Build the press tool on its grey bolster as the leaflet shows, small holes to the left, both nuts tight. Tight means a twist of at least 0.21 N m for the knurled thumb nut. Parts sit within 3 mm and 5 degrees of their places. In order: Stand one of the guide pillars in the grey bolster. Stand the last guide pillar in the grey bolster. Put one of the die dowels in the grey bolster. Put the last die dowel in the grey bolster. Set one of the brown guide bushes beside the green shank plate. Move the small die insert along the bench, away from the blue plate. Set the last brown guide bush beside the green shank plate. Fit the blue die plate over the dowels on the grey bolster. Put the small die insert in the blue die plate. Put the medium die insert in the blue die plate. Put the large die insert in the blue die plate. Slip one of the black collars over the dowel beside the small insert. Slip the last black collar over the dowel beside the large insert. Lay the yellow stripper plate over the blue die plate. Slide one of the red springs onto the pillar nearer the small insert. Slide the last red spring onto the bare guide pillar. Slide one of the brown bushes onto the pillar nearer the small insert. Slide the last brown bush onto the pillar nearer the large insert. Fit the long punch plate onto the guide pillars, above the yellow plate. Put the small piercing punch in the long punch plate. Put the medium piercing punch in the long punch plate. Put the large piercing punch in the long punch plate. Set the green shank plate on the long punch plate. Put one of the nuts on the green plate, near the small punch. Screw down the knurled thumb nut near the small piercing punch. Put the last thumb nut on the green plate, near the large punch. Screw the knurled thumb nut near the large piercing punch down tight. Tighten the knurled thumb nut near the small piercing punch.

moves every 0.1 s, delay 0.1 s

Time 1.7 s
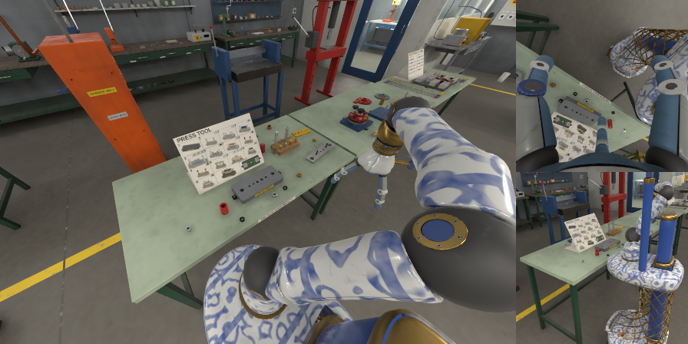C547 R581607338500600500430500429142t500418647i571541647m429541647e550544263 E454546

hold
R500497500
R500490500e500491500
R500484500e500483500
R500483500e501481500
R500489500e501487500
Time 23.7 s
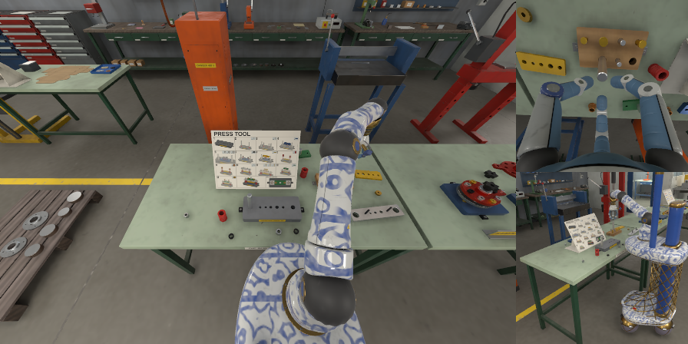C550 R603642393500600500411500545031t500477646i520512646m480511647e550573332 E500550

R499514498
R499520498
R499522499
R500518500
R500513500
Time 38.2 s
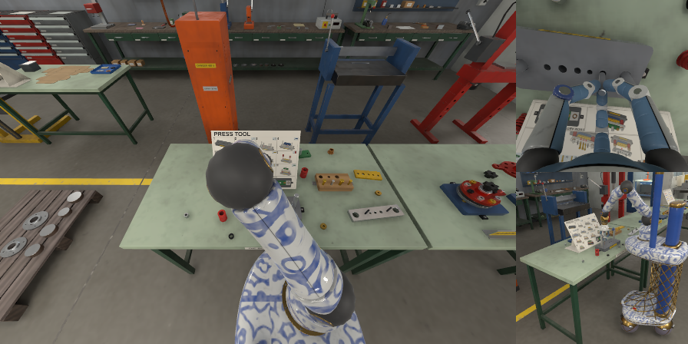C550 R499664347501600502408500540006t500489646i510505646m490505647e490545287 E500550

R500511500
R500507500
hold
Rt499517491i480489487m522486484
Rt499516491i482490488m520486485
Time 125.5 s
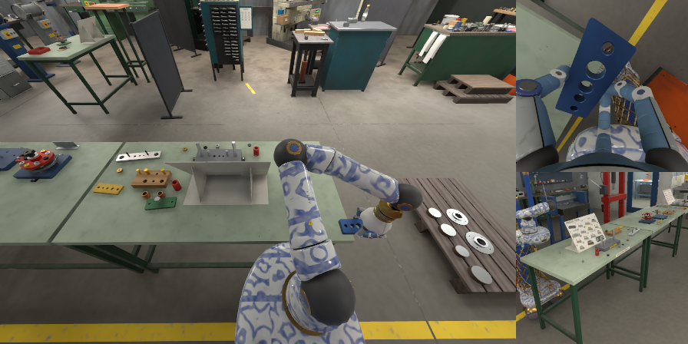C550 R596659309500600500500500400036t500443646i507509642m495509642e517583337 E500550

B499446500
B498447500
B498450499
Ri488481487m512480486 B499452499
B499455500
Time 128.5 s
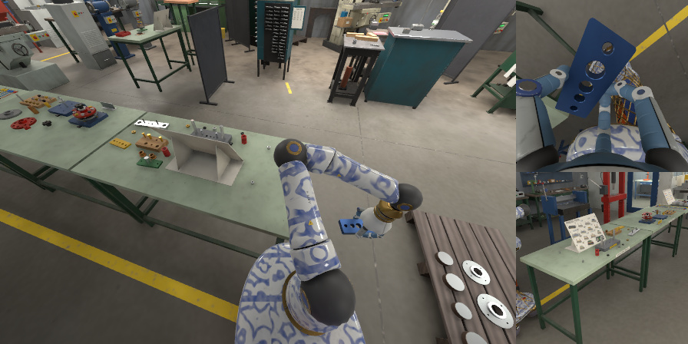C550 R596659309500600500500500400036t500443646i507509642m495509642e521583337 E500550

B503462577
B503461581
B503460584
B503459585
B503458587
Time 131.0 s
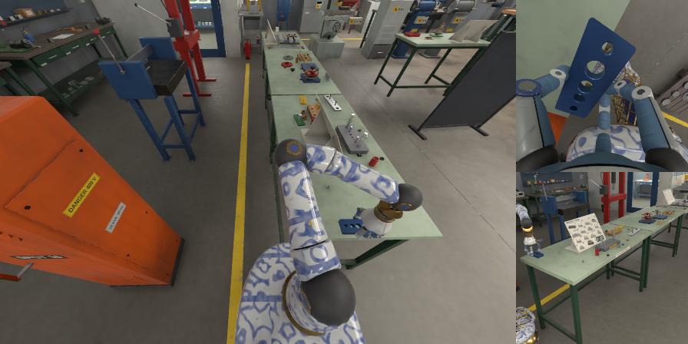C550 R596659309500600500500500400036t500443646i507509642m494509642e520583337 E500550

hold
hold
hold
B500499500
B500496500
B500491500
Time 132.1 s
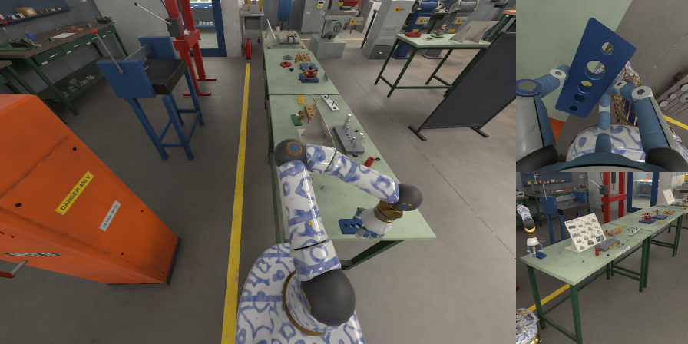C550 R596659309500600500500500400036t500443646i507509642m494509642e519583336 E500550

B501463501
Ri491481489m508479489 B501458500
B500455500
B500452500
B500449500
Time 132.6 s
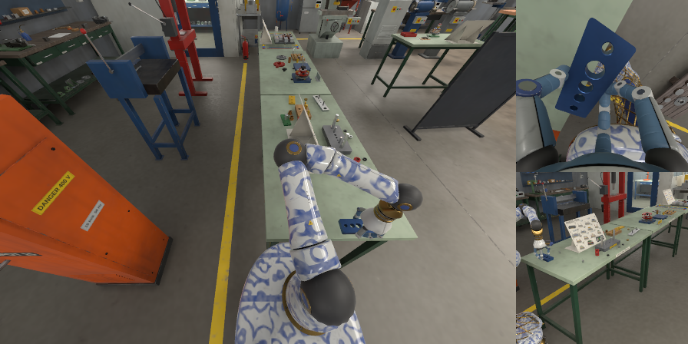C550 R596659309500600500500500400036t500443646i507509643m494509643e518583337 E500550

B500446500
B500442501
B501440501
B501440501
B500438500
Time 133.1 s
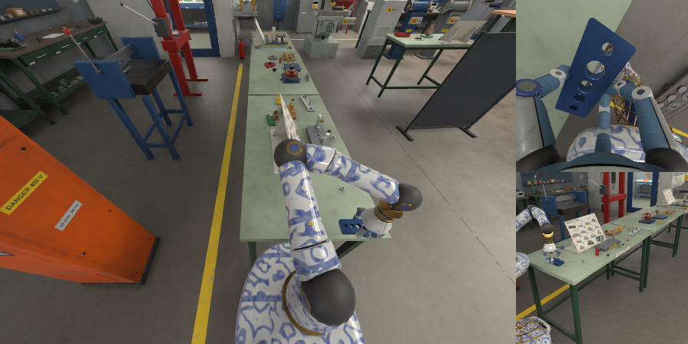C550 R596659309500600500500500400036t500443646i507509643m494509643e517583336 E500550

B500437500
B500436500
B501437501
B501437501
B500438500
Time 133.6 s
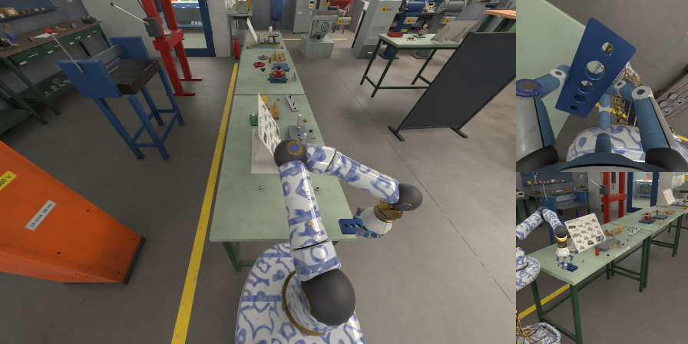C550 R596659310500600500500500400036t500443646i507509643m494509643e517583337 E500550

B500439500
B500441501
B501442501
B501444500
B500446500
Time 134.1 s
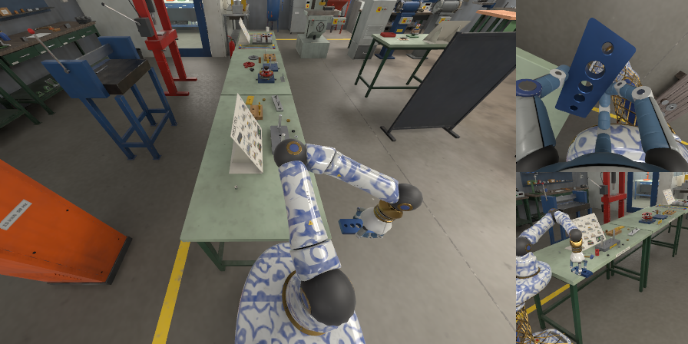C550 R596659310500600500500500400036t500443646i507509643m494509643e517583337 E500550

B500450500
B500454500
B500457501
B500460501
B501464500
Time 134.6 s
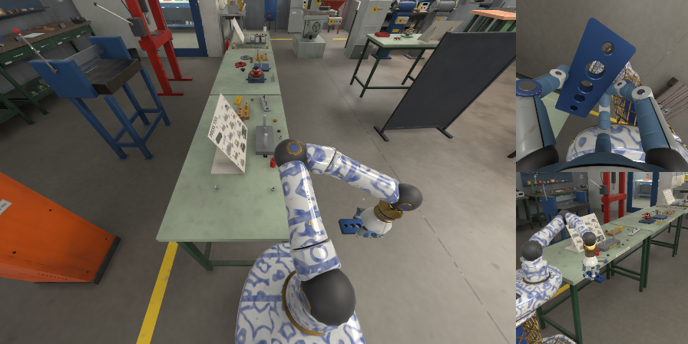C550 R596659309500600500500500400036t500443646i507509643m494509643e518583337 E500550

B501469500
Ri492480489 B500474500
B500478500
B500484500
B500489500
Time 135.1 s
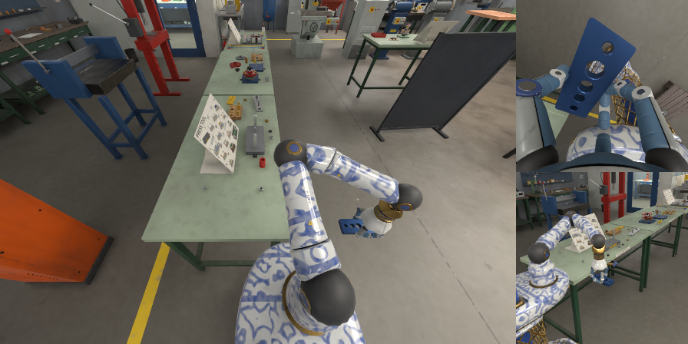C550 R596659310500600500500500400036t500443646i507509643m494509643e519583337 E500550

B500493500
B500496501
B500497505
B500495512
B500491519
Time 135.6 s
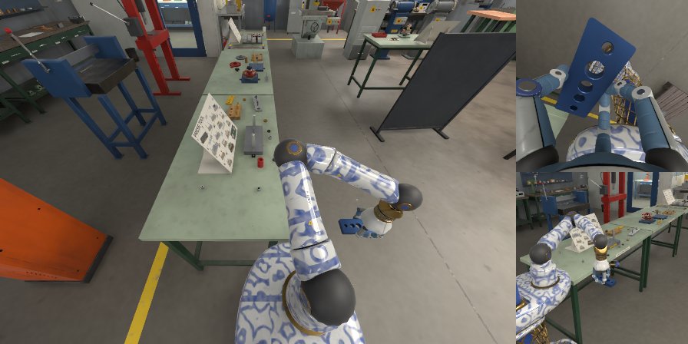C550 R596659309500600500500500400036t500443646i507508643m494508643e520583336 E500550

B500488525
B500485532
B501481539
B501477546
B501474552
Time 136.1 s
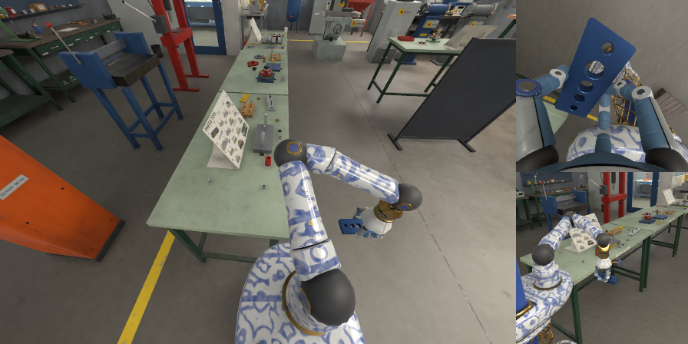C550 R596659310500600500500500400036t500443646i507508643m494508643e521583337 E500550

B501472557
B502470562
B502467567
B502465571
B503463576
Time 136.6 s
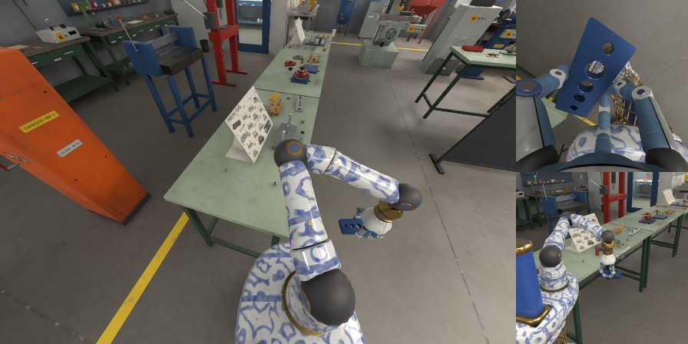C550 R596659309500600500500500400036t500443646i507508643m494508643e520583336 E500550

B503461579
B503460582
Ri493480490m507478489 B503459584
B503458585
B503457587
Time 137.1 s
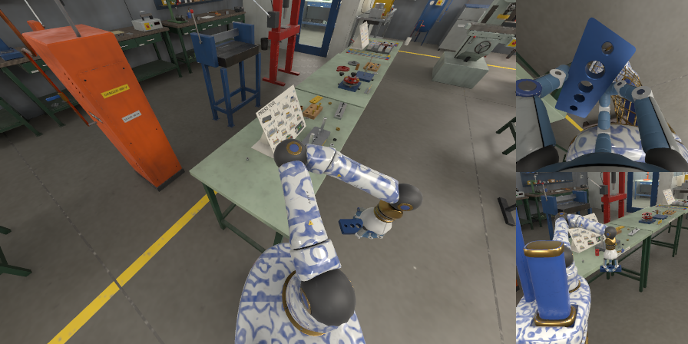C550 R596659309500600500500500400036t500443646i507508643m494508643e521583337 E500550

B504457587
B504457587
B503457587
B503458585
B503459584
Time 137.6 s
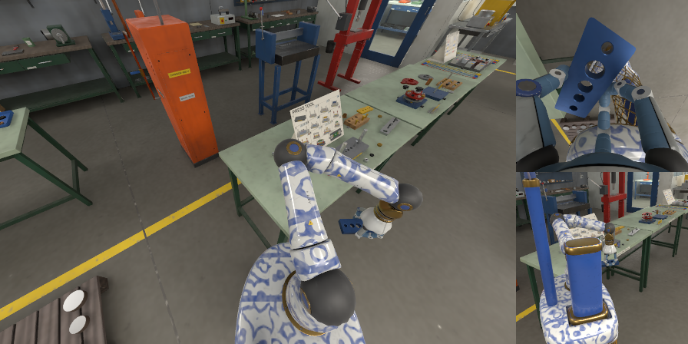C550 R596659309500600500500500400036t500443646i507508643m494508643e521583337 E500550

B503461580
B503462578
B503463574
B502465571
B502468566
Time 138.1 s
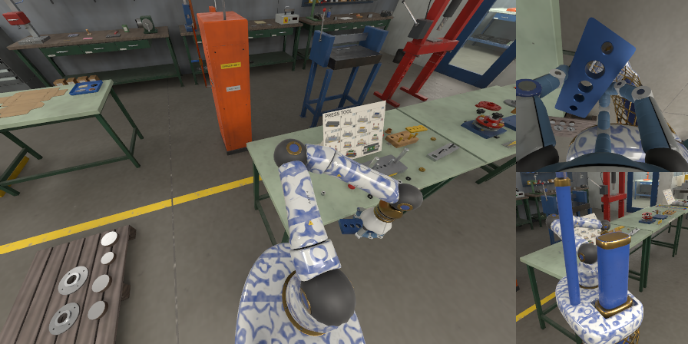C550 R596659309500600500500500400036t500443646i507508643m494508643e520583337 E500550

B502470561
B501473555
B501476549
B501478544
B501481538
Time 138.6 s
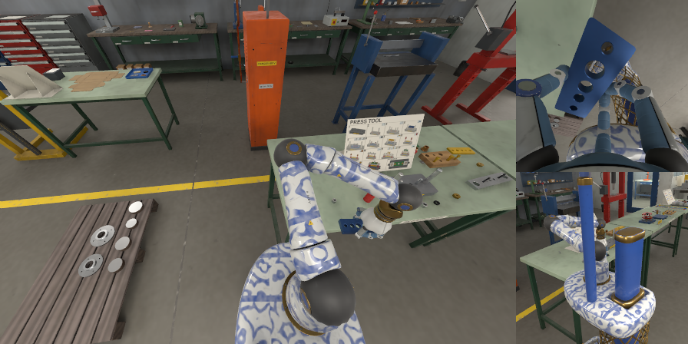C550 R596659310500600500500500400036t500443646i507508643m494508643e521583337 E500550

B500485531
B500489524
B500492517
B500495509
B500496503
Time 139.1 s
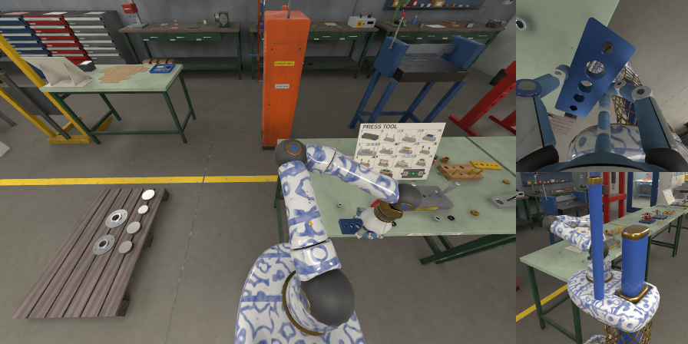C550 R596659309500600500500500400036t500443646i507508643m494508643e520583336 E500550

B501492500
B503482500
B504471500
B505460500
B506452499
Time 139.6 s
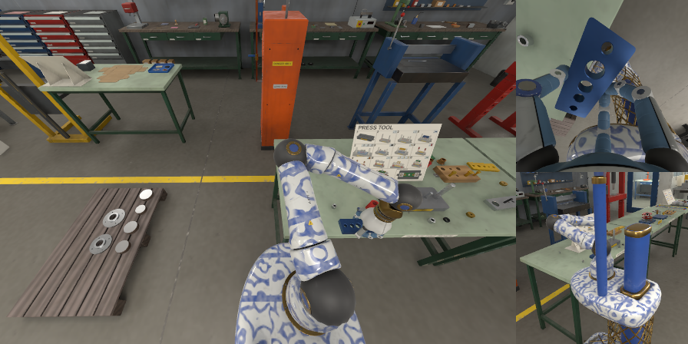C550 R596659309500600500500500400036t500443646i507508643m494508643e518583336 E500550

B507446499
B508443500
B508440500
B508440500
B508442500
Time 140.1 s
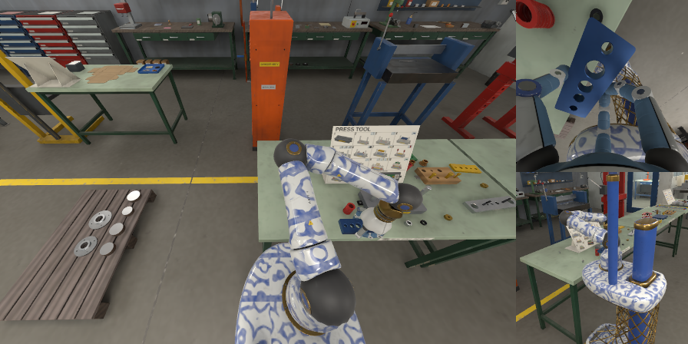C550 R596659309500600500500500400036t500443646i507508643m494508643e517583336 E500550

B507447500
B506454500
B505463500
B504473500
B502483500
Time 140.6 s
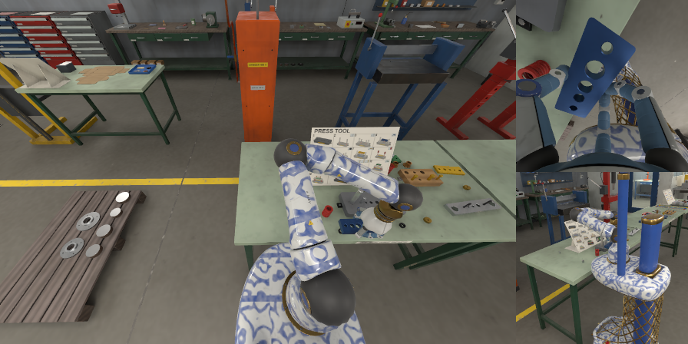C550 R596659309500600500500500400036t500443646i507508643m494508643e518583336 E500550

hold
hold
hold
hold
hold
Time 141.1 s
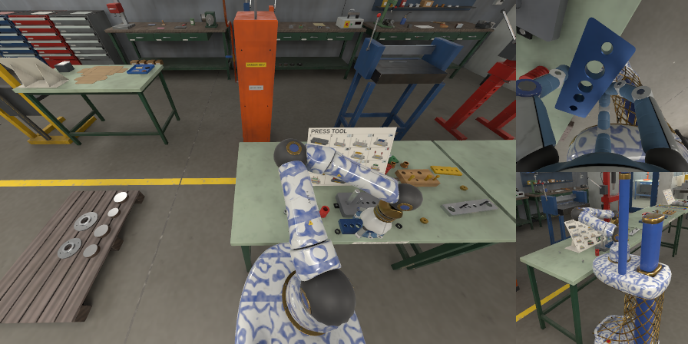C550 R596659309500600500500500400036t500443646i507508643m494508643e520583336 E500550

hold
R500489500
R502479502i494480490
R508469509
R516465517
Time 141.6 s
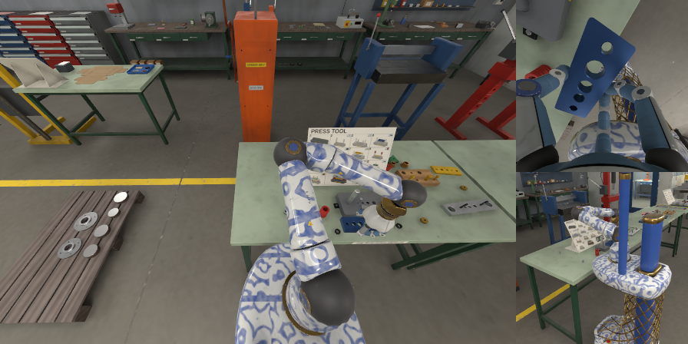C550 R596654310500600500500500400036t500443646i507508643m494508643e520581336 E500550

R525468527e516495501
R532474534e524501504
R536480539e529501503
R537482540e532499501
R537484540
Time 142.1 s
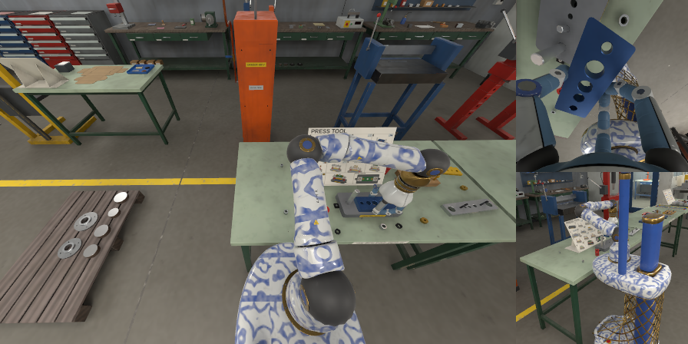C550 R611641327499600499500499400036t500442646i507508643m494508643e529579336 E500550

R536490540
R533507536
R528524530
R517537519502500499500e516524506
R508540509
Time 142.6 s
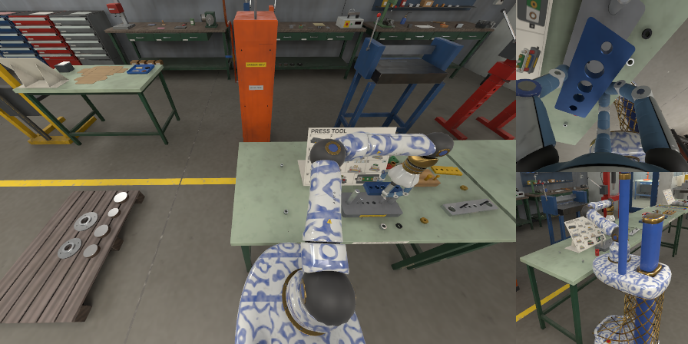C550 R628646345499600499500499400036t500442646i507508643m494508643e547584337 E500550

R502533502
R500522500
R499509499
R499501500
hold
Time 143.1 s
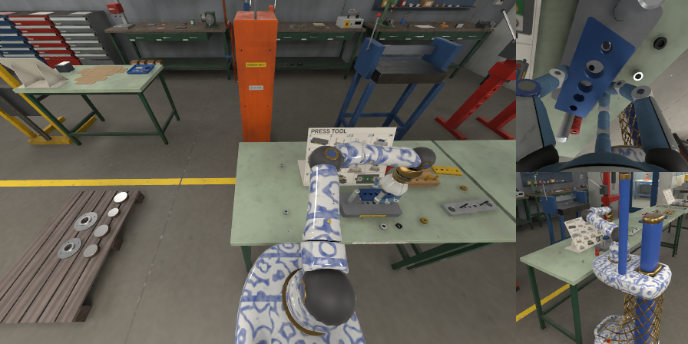C550 R629660346500600499500499400036t500442646i507508643m494508643e548592339 E500550

hold
R500497499
hold
hold
R500496499
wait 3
R499499498501499500500
R498502498
R498504498
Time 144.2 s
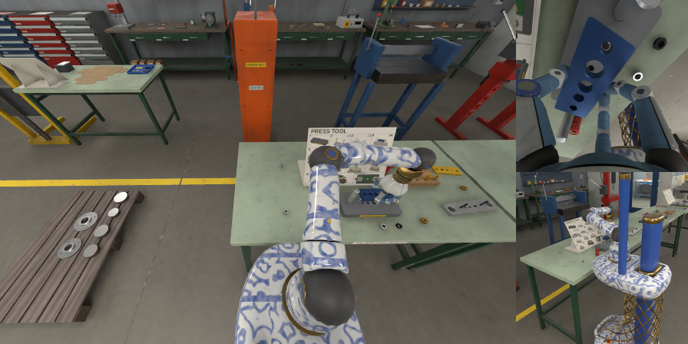C550 R629660346500600500500500400036t500442646i507508643m494508643e548592339 E500550

R499505499
R499506499
R499508499
R500514499e500511502
R500519499
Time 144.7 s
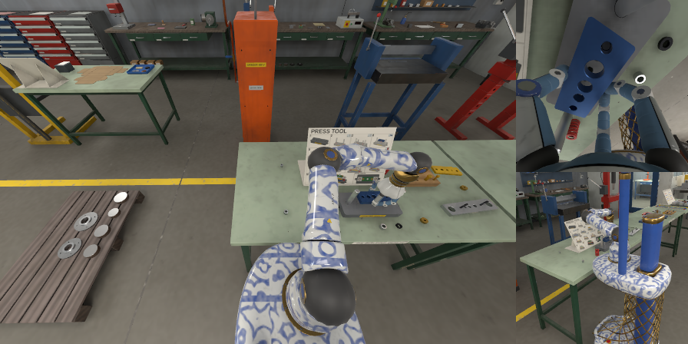C550 R629664345500600500501500400036t500442646i507508643m494508643e548594340 E500550

R500519500
R499513500
R500505499
hold
hold
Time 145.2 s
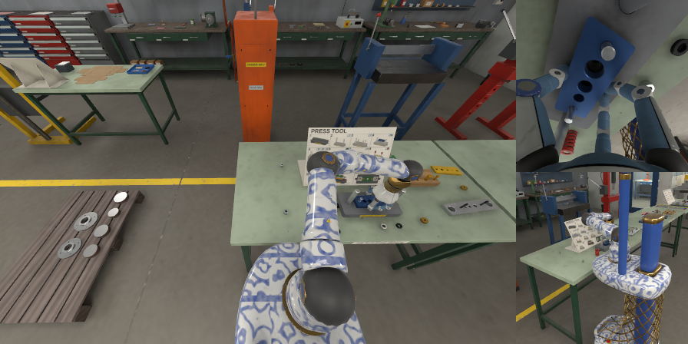C550 R629674345500600500501500400036t500442646i507508643m494508642e548599340 E500550

R499497500t500486499i507504499m493504499
Rt500482497
Rt500478495
Rt500486497i506504499m493504499
R500503500499500500500t500500502i509504501m491504501
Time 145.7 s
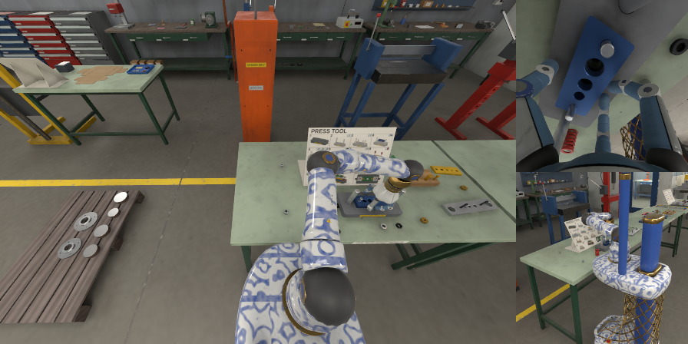C550 R629673345500600500501500400058t500423643i513511641m488511641e548598340 E500550

Rt500508504i513505504m487505504
Rt500510504i513505505m486505505
Rt500507502
Rt500504501
Ri502500501m497500501
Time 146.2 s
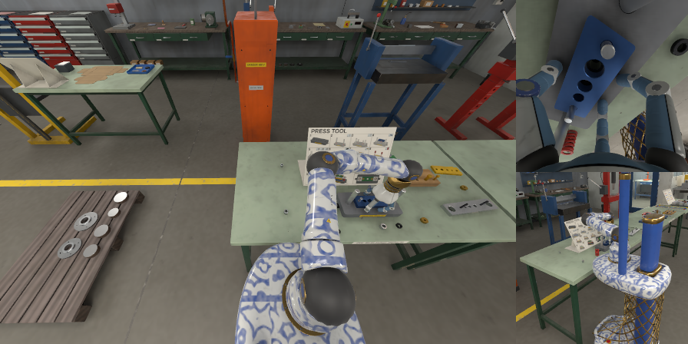C550 R629674345500600499501499400074t500431647i528517646m472517646e548599341 E500550

hold
Rm499500501
Ri501500501
Rm499500501
hold
R500501501
Rm499501501
Ri501500500
hold
Ri501500499m498500500
R500496500t500513500i494497500m505496500
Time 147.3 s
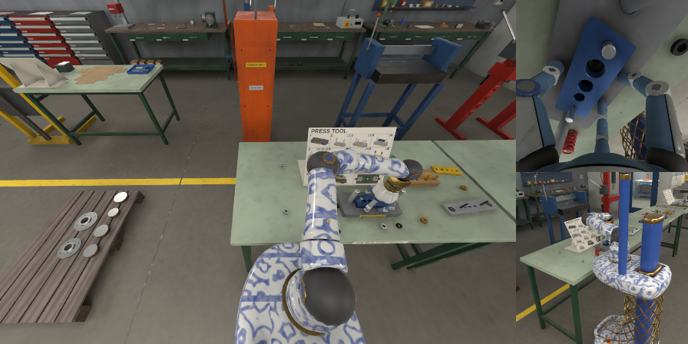C550 R629674346500600499501499400075t500432647i530517647m471517647e549599341 E500550

R500487500t500519500i489494500m510493500
R500472500t500518499
R501458499t500502500i495497500m506497500e499482497
R501449499t500502500i496498499m505498499e500477495
R500446500t500511499i486492494m515492493e501473493
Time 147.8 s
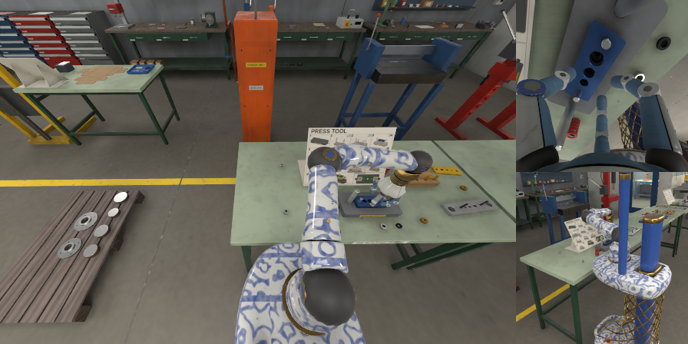C550 R629660346500600500501500400050t500448647i520512647m480511647e548594340 E500550

R496444502500499501500t500507500i499499500m501499500e499473492
R490445503500498501500t500509500m498501501e495476493
R479454508500497500500t500509500
R464468513500495500500t500512500i503502501
R453484517499493501500t500512500
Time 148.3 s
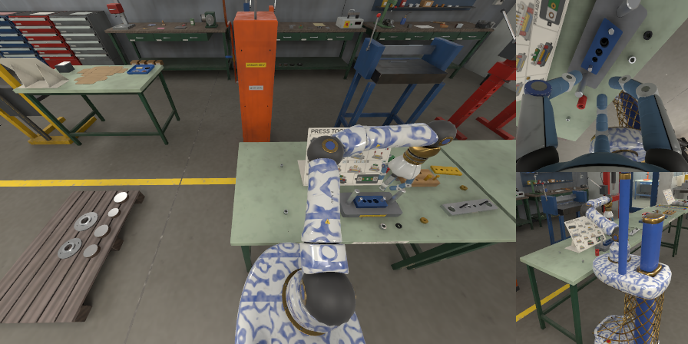C550 R622634348501600500504500400038t500461647i518510646m483510646e544580336 E500550

R449498519499492501500t500512500e455499499
R448507519500492501500t500512500e453505499
R446511519500492501500t500509497i488493494m512493494e453505496
R447511519500492500500t500501500i499500500m499500500e455505493
R448511519500492500500t500501501i502501501m498501501e457506491
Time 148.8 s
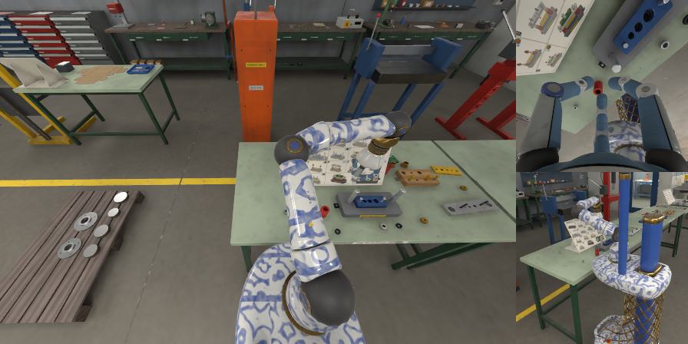C550 R595634358500600500518500402020t500478645i514508644m487508644e520579335 E500550

R448511519500492501500e461506490
R448511518499492501500t500502500m497502501e462507488
R448511518499492501500e465507487
R447511520500492501500e467507486
R449511522500492501500e471509487
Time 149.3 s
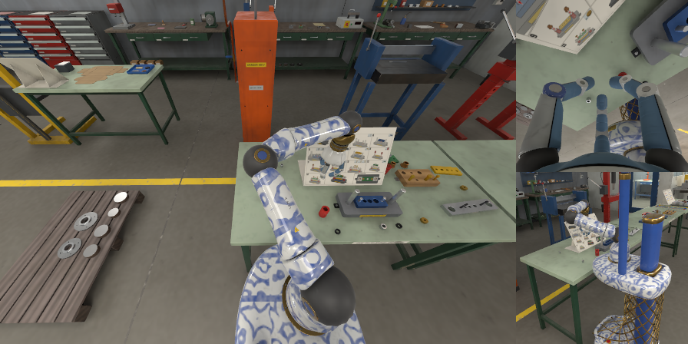C550 R567640368500600499533499405027t500479646i518511647m482510647e498583329 E500550

R451511525500491500500e476508488
R454512529500491500500e483509492
R458512535501491501500e492509498
R466513541501491501500e502512506
R477513547501491501500e515512514
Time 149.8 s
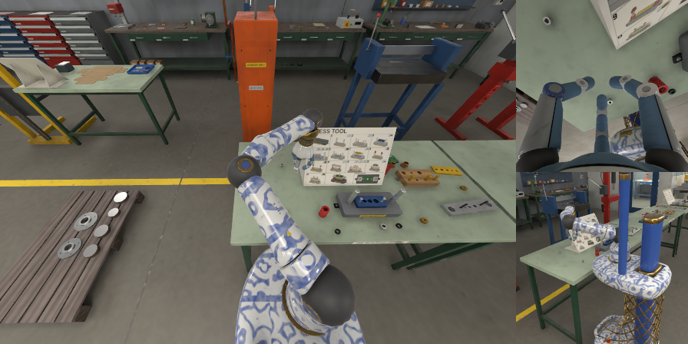C550 R543647383500600499548499412027t500479646i519511647m482511647e487588324 E500550

R486512552501491501500e527513521
R494511555501491501500e539513525
R495513555501492500500e546514525
R490514553502492501500e552517524
R488524541502494501500
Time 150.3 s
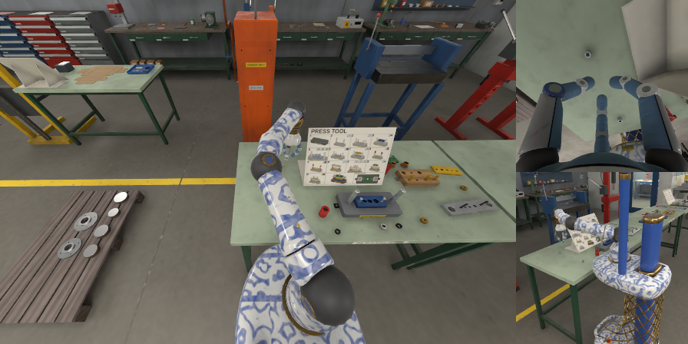C550 R536654411501600498561498421027t500479646i519511647m482511646e503595335 E500550

R491539524502496501500
R495543511
R498535505
R501522502
hold
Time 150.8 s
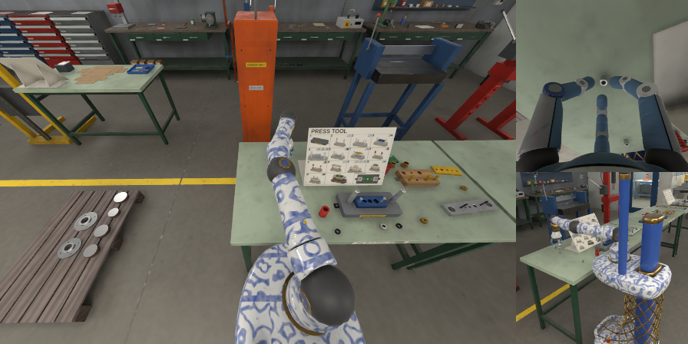C550 R532671420500600499565499424027t500479646i519511647m482511646e516606340 E500550

hold
R500499500
hold
R500501497
R499502492
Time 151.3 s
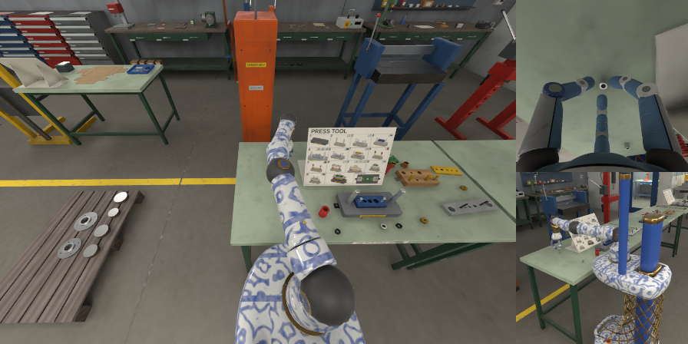C550 R532672420500600500565500424027t500479646i519511647m482511646e516607340 E500550

R498506490
R499514493
R500517497
R500514500e499511500
R500508500
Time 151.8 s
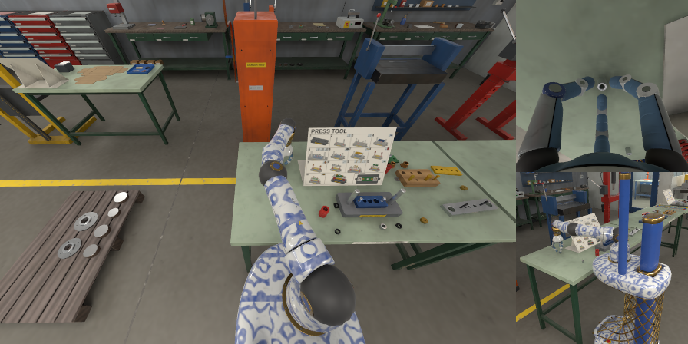C550 R531678417500600500565500424027t500479646i519511647m482511646e509608339 E500550

hold
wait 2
Rt500502500i497499500m502499500
Rt500504500i496498500m504498500
Rt500504500i495497500
Rt500504500i496497500m504498500
